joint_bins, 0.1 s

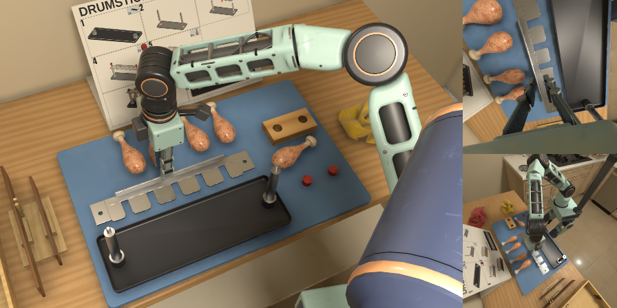R joints -4 52 63 90 -49 69 -28, 421 376 101, 0 1 -100, -97 -25 0, 22. Torso joints 337. Base. Camera -194 403 1037, 55 -15 -82, -18 -98 6

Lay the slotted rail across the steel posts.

129 130 126 127 127 127 126 40 128 128 128 128
